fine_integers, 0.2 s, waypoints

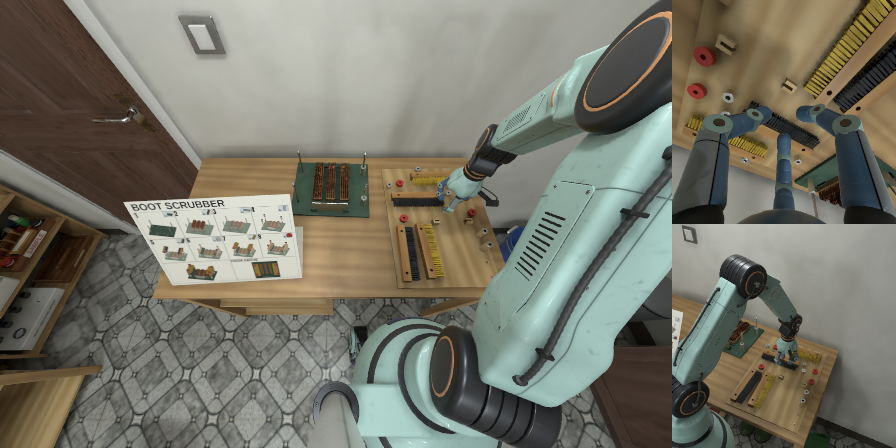R 442 -157 124, 3 1 -100, -9 100 1, 34, tips 0 -25 147, 22 12 147, -21 12 147. Base. Head 0 62. Camera 34 210 741, 47 0 -88, 0 -100 0
44191,-15742,12420,-1321,31085,201,3371,0,-2497,14660,2163,1218,14664,-2148,1235,14680,0,0,0,10,10822

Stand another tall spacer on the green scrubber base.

40783,-19953,11720,-3363,31032,102,3338,0,-2506,14659,2141,1294,14664,-2136,1218,14679,0,-2,-1,9,10820
